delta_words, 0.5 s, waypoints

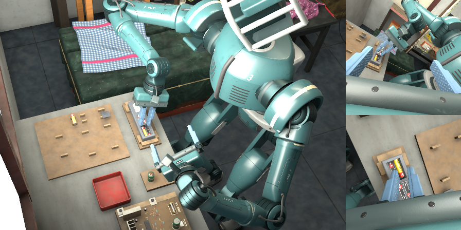R -9 1287 929, -18 91 -38, -94 -28 -21, 18. L 74 1111 742, -25 20 95, 86 -40 31, 110. Base. Camera 1358, 5 80 60, 100 -7 0

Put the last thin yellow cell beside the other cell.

R left 62 up 10 away 11 cw 43 tipright 10 open 1 L right 0 B500500500
